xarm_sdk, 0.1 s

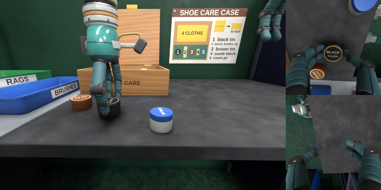R 435 -293 180, 0 -1 -100, 100 -1 0, 63, tips 0 -41 145, 12 40 147, -12 40 147. L 425 75 35, 0 0 -100, -100 0 0, 45, tips 0 32 145, 12 -30 146, -12 -31 147. Base. Head 0 17. Camera 182 0 126, 96 0 -29, 0 -100 0
right.set_servo_cartesian([434.8, -292.8, 180.1, 179.8, 0.4, 89.4])
right.set_gripper_position(427)
right.move_thumb(0.0, -40.8, 145.2)
right.move_index(11.5, 39.6, 146.7)
right.move_middle(-11.5, 39.6, 146.6)
left.set_servo_cartesian([425.4, 75.1, 34.6, -179.9, -0.1, -89.8])
left.set_gripper_position(302)
left.move_thumb(0.0, 31.6, 145.4)
left.move_index(11.5, -29.8, 146.3)
left.move_middle(-11.5, -31.0, 146.7)
base.move(0.0, 0.0, 0.0)
head.move(0.0, 17.1)

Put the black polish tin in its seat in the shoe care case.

right.set_servo_cartesian([434.7, -292.8, 180.2, 179.8, 0.4, 89.4])
right.set_gripper_position(429)
right.move_thumb(0.0, -41.1, 145.2)
right.move_index(11.5, 39.7, 146.7)
right.move_middle(-11.5, 39.7, 146.7)
left.set_servo_cartesian([427.5, 76.1, 58.7, -179.6, -0.1, -90.0])
left.set_gripper_position(202)
left.move_thumb(0.0, 22.1, 142.9)
left.move_index(11.5, -23.5, 145.1)
left.move_middle(-11.5, -23.9, 145.2)
base.move(-0.1, 0.1, 0.0)
head.move(0.1, 17.0)
